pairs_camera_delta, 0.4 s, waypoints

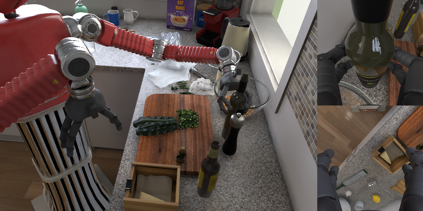R -179 80 703, -1 76 66, 78 -41 48, 126, tips 18 -74 147, 18 74 147, -18 74 147, -18 -74 147. L 302 14 999, 8 93 -37, -100 5 -8, 46, tips 18 31 146, 18 -31 146, -18 -37 146, -18 36 146. Camera 820, 1 -76 -65

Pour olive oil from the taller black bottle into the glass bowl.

R: position x=+0 y=+0 z=+0 rotation rx=+0.0 ry=+0.0 rz=+0.0 | L: position x=-5 y=-29 z=-21 rotation rx=+0.4 ry=-2.7 rz=+1.7 grip=-24 thumb thumb_x=+0 thumb_y=-23 thumb_z=-6 index index_x=+0 index_y=+36 index_z=-14 middle middle_x=+0 middle_y=+38 middle_z=-13 ring ring_x=+0 ring_y=-35 ring_z=-11
